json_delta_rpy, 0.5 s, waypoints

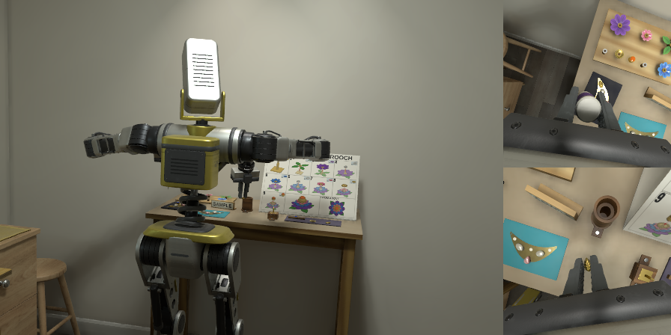R 388 -82 88, 28 12 -95, 53 -85 5, 12. L 435 266 139, 38 5 -92, 11 -99 0, 30. Base. Camera -1604 -521 492, 97 20 -14, 21 -98 5

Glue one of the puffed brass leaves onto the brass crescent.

{"right": {"position": {"x": -15.7, "y": 160.0, "z": -9.2}, "rotation": {"roll": 3.5, "pitch": 0.0, "yaw": 17.8}, "grip": 0.08}, "left": {"position": {"x": 0.0, "y": -0.1, "z": 0.6}, "rotation": {"roll": -0.1, "pitch": 0.0, "yaw": 0.0}, "grip": 0.25}}
